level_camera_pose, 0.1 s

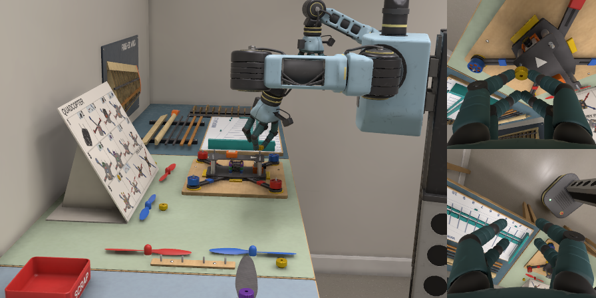R 299 255 1960, 0 100 0, 45 0 -89, 42, tips 19 -29 131, 19 29 131, -19 29 131, -19 -29 131. L 103 407 1625, -25 93 25, -71 0 -71, 16, tips 18 16 130, 19 -16 131, -19 -6 128, -19 5 127. Base. Camera 509, 1 26 97, 100 -2 0
R575564740500600500545500411042t500500500i500500500m500500500r500500500 L526602656475593525429500429016t500500500i500500500m500500500r500500500 B500500500

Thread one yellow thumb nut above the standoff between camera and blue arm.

Rt500499501 L526604656475593525429500429001t500487495i500520492m500509496r500491496
